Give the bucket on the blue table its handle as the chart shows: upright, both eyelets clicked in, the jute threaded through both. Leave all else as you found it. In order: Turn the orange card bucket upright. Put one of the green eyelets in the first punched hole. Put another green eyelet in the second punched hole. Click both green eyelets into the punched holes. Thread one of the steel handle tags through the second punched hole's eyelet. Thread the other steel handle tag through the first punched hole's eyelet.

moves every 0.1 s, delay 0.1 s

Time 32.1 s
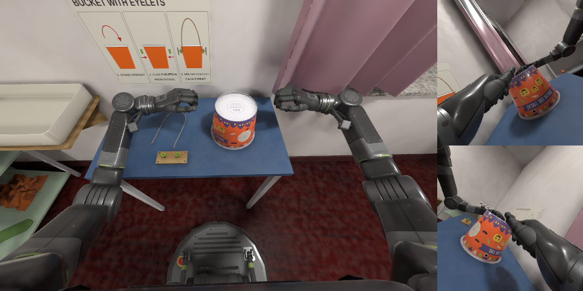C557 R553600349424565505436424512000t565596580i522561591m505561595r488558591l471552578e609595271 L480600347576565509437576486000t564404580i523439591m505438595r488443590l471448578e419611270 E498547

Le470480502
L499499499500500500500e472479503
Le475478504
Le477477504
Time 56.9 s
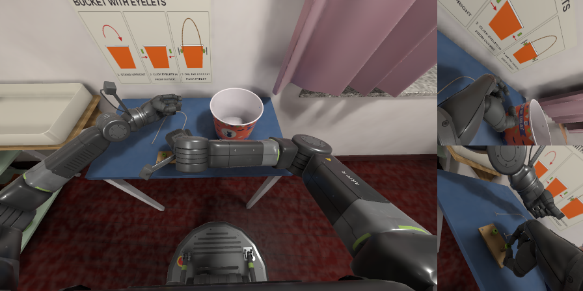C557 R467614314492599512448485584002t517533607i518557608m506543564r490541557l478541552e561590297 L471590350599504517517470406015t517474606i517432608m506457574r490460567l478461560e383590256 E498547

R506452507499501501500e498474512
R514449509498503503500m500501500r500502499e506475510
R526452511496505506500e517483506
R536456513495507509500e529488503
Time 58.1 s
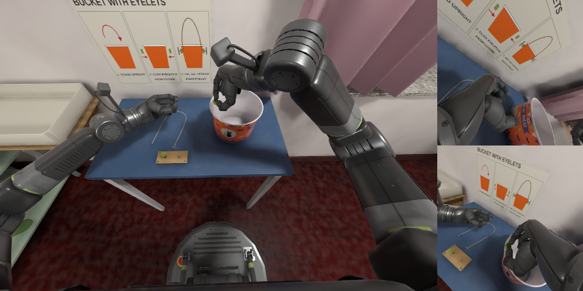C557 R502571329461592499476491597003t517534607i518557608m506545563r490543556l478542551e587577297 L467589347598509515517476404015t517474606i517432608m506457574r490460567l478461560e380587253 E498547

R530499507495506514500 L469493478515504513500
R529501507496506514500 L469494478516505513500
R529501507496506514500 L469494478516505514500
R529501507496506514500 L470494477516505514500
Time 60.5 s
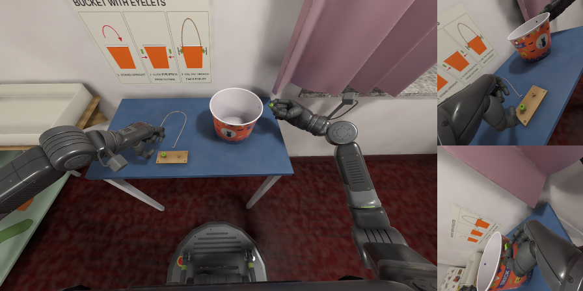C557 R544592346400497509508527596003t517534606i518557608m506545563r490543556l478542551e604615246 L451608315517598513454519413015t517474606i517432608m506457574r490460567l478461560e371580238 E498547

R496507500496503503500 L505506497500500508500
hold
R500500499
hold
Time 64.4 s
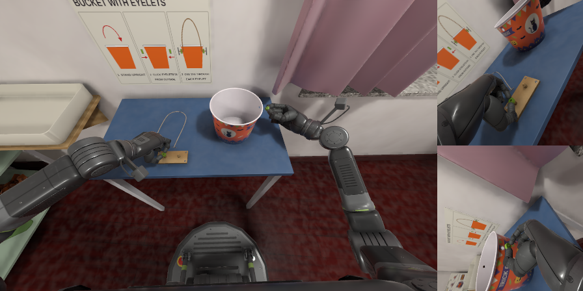C557 R543595347401494513510532594003t517534606i518557608m506545563r490543556l478542551e602617244 L453618314507599513453515413002t518467606i518442608m506457571r490460564l479461557e375587241 E498547

Li501506497m500500497l500499498
Lt500495497i501506497m500500497r500499498l500499498
hold
Lt500493496i501508496m500500497r500499498l500499498
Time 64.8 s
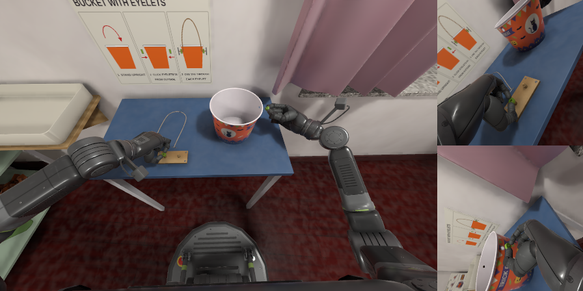C557 R543595347401494513510532594003t517534606i518557608m506545563r490543556l478542551e602617244 L453618314507599513453515413002t518467606i519442608m506456568r490460561l478460555e375587241 E498547

L500498499
L500495500t501492496i502509495m500499498r500499497l500499498
L500488500
L501481500m500499498r500499498l500500498
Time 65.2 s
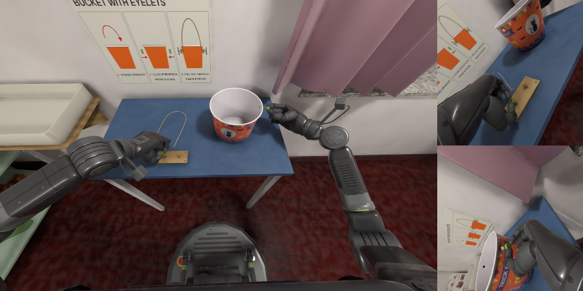C557 R543595347401494513510532594003t517534606i518557608m506545563r490543556l478542551e602617244 L453617314507599512453514413002t518467607i519443608m506456565r490459558l478459552e375587241 E498547

R500499499 L501474501500499498500
L503472503498498496500
L505476506496496491500r500499499
L507483510495494488500
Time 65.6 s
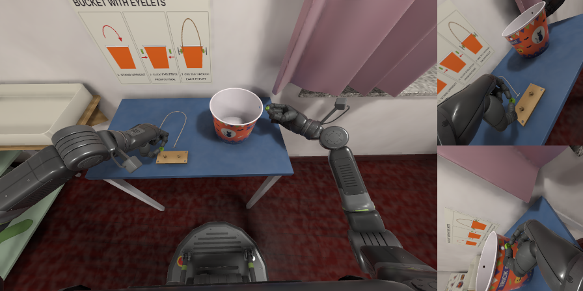C557 R543595347401494513510532594003t517534606i518557608m506545563r490543556l478542551e602617244 L454608315511599511455515412003t518467607i519443608m506455563r490458557l478459551e375585244 E498547

L508489512494493485500
L508493513493492484500
L509495513493492483500
L509496513493492482500
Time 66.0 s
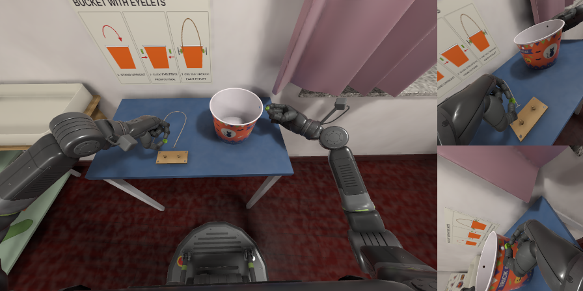C557 R543595347401494513510532594003t517534606i518557608m506545563r490543556l478542551e602617244 L457604320530595505467515407003t518467607i519443608m506455563r490457556l478459551e377587247 E498547

L510495513493492482500
L509495513493492483500
L510495513493492483500
L510496512493492483500
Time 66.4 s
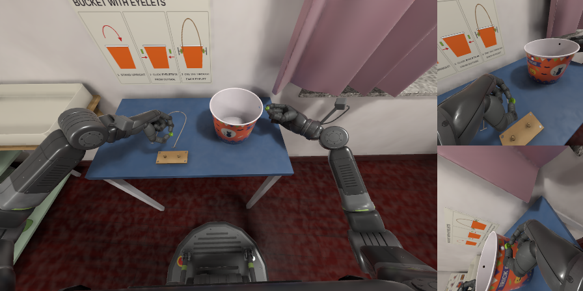C557 R543595347401494513510532594003t517534606i518557608m506545563r490543556l478542551e602617244 L462602325551586500480512403003t518467607i519443608m506455563r490457556l478459551e380592248 E498547

L510497512493492483500
L509496512493492483500
L509496512493492483500
L510496512493492483500
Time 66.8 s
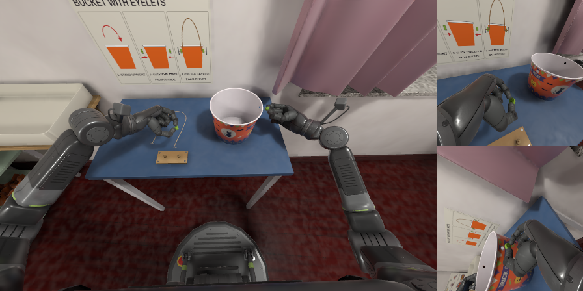C557 R543595347401494513510532594003t517534606i518557608m506545563r490543556l478542551e602617244 L466600330570571499493505400003t518467607i519443608m506455563r490457556l478459551e384597249 E498547

L510497512493492483500
L510496512493491483500
L510497512493491483500
L511497511493492483500
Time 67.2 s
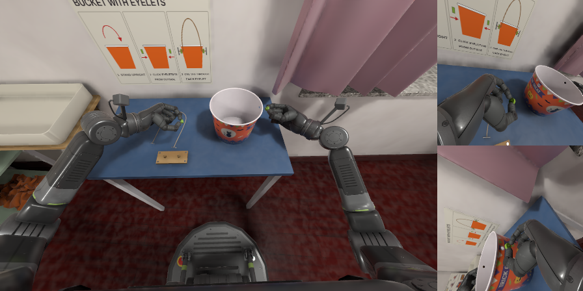C557 R543595347401494513510532594003t517534606i518557608m506545563r490543556l478542551e602617244 L471599335585553501505496400003t518467607i519443608m506455563r490457556l478459551e390603250 E498547

L511496511493492483500
L511496511493492483500
L511497511493492483500
L511497511493492483500
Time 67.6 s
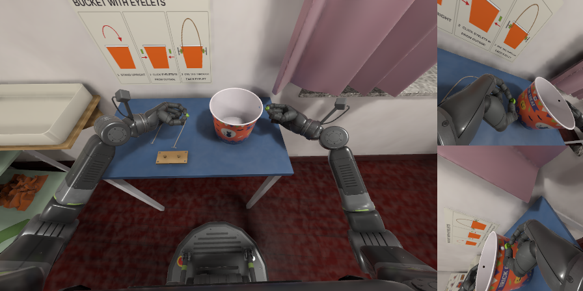C557 R543595347401494513510532594003t517534606i518557608m506545563r490543556l478542551e602617244 L475597341594532507513484402003t518467607i519443608m506455563r490457556l478459551e397609250 E498547

L513496510494492483500
L517498509494493483500
L522499506496496483500
L526500503498497483500
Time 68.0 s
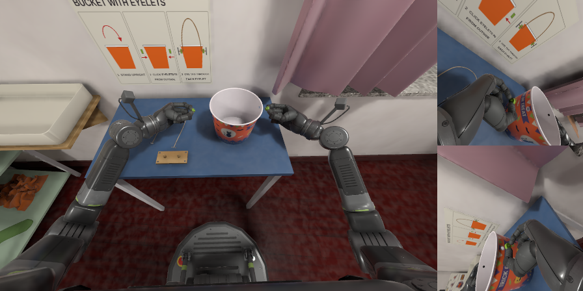C557 R543595347401494513510532594003t517534606i518557608m506545563r490543556l478542551e602617244 L481596345598511514517472406003t518467607i519443608m506455563r490457556l478459551e406616250 E498547

L523501501499499486500
L518500500499499490500
L509499500
hold
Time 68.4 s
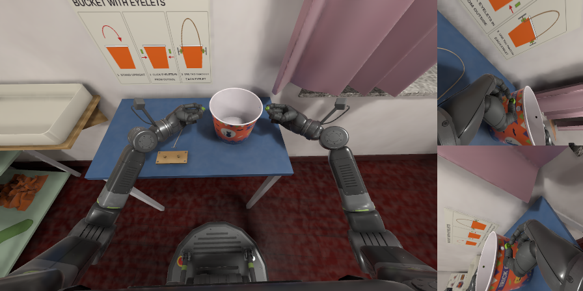C557 R543595347401493513510532594003t517534606i518557608m506545563r490543556l478542551e602617244 L490595346599494516513468406003t518467607i519443608m506455563r490457556l478459551e415621249 E498547

L499499499501500500500
hold
hold
hold
R497498501500498499500 L502499496500498500500
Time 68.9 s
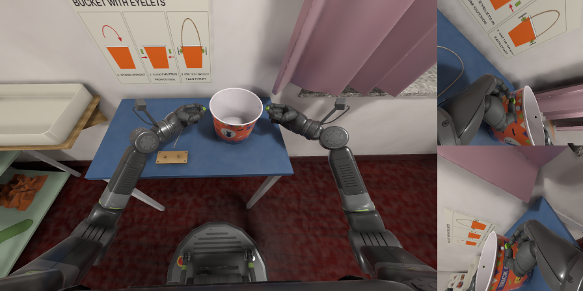C557 R543595347401493513510532594003t517534606i518557608m506545563r490543556l478542551e602617244 L490595346599494516513468406003t518467607i519443608m506455563r490457556l478459551e416622249 E498547

R494498503500497498500 L504499494500497500500
R491498504500496498500 L508499493500495500500
R490498504500496498500 L508498494500495500500
R491498502500497498500 L507498495
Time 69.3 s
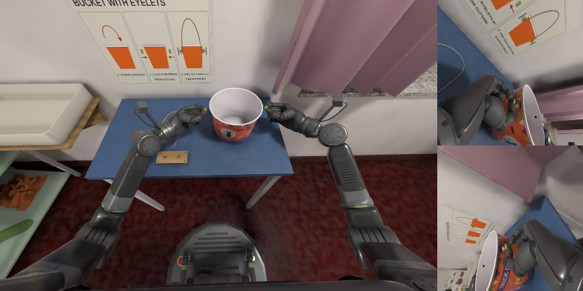C557 R541595348401495509507532595003t517534606i518557608m506545563r490543556l478542551e601616247 L491595345598494520517468407003t518467607i519443608m506455563r490457556l478459551e419624247 E498547

R494498500 L504497498
L502498499
L501499499
hold
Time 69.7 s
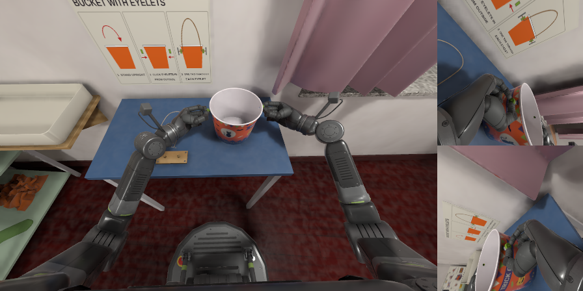C557 R538595348400497507505532595003t517534606i518557608m506545563r490543556l478542551e601616249 L494595344597494522519468407003t518467607i519443608m506455563r490457556l478459551e423625245 E498547

hold
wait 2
R498498499
hold
hold
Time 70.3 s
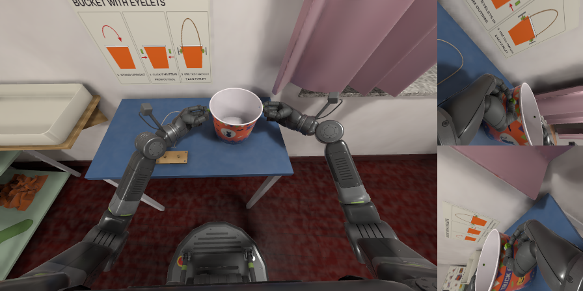C557 R538595348400497507505532595003t517534606i518557608m506545563r490543556l478542551e601616249 L494595344597494522519468407003t518467607i519443608m506455563r490457556l478459551e423625245 E498547

hold
R499499499 L500498499
R498499499 L501498499
R497499498t500509495 L502498500
R496499498 L503498500t501491495m500500499
R496499499 L503498499
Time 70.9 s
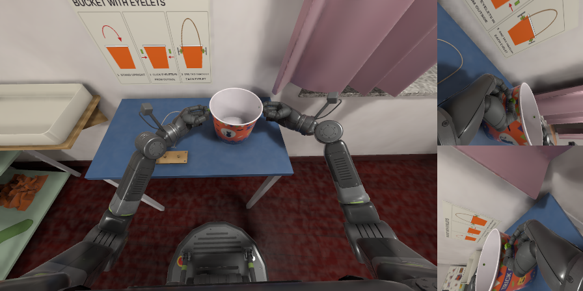C557 R538595348400497507505532595003t517534606i518557608m506545563r490543556l478542551e601616249 L494595344597494522519468407003t518467607i519443608m506455563r490457556l478459551e424625246 E498547

R497499499 L503498499
R497499499
hold
hold
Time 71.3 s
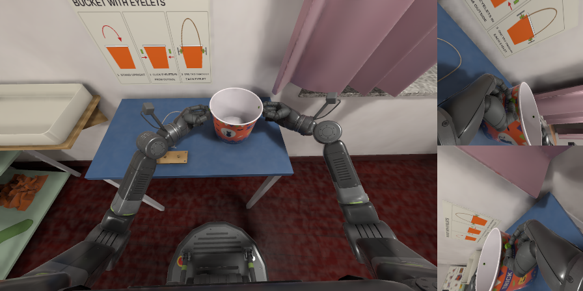C557 R537595348400497507505532595002t517534606i518557608m506545563r490543556l478542551e600616249 L495595344597494522519468407003t518467607i519443608m506455562r490457556l478459551e424626246 E498547

Rt500507497i501492496 Lt501493496i501506497
Rt500502499i501497499 Lt500498499i500502499
Rt500499500i500501500 Lt500501500i500499500
Rt500498500 Lt500502500i500499500
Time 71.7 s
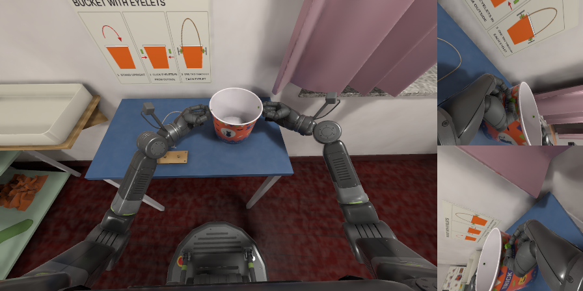C557 R537595348400497507506532595003t517534607i518557608m506545563r490543556l478542551e600616249 L495595344597494522519468407003t518467606i519442608m506455562r490457556l478459551e424626246 E498547

Rt500497500i499503500 Lt500503501i500498500
Rt500497500i499503500 Lt500503501i500497500
Rt500495501i499507500m500499502r500499501l500499501 Lt500505500i499494500m500500502r500501501l500501501
Rt500498500m500499505r500499502l500500503 Lt500502499m500501506r500502504l501502503
